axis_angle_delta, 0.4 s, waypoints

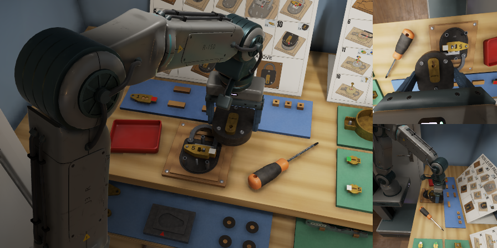R 481 -177 932, -1 1 -100, 0 100 1, 88. Camera -93 -257 1584, 63 21 -75, 25 -97 -6

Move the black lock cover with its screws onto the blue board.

position: 7.3 -8.8 -0.5; rotation: -0.70 -0.70 -0.16 0.3; gripper: 7.8
